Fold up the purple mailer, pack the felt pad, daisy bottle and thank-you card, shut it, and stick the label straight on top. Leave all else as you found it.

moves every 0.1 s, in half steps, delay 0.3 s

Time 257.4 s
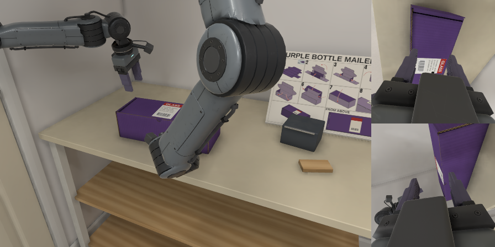C528 R496600445503513599495599487059e518522348 L451584494509597524535474590060e360529452

done
